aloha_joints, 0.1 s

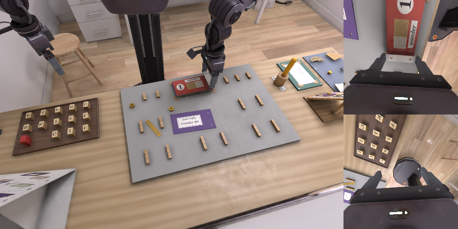R joints 149 66 -141 133 -80 18 -161, 350 -284 184, 0 0 -100, -76 -65 0, 110. L joints 108 73 -124 132 -74 -8 68, 326 279 56, 0 0 -100, -98 -21 0, 81. Torso joints 700. Base. Camera 871 122 629, -54 0 -84, 3 100 -2
[1.881, 1.281, -2.166, 2.306, -1.285, -0.133, 1.193, 0.74, 2.597, 1.153, -2.457, 2.327, -1.392, 0.323, -2.814, 1.00, 0.700, 0.000, 0.000, 0.000]

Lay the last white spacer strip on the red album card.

[1.874, 1.276, -2.168, 2.299, -1.277, -0.137, 1.190, 0.70, 2.596, 1.153, -2.457, 2.327, -1.391, 0.322, -2.814, 1.00, 0.700, 0.000, 0.000, 0.000]
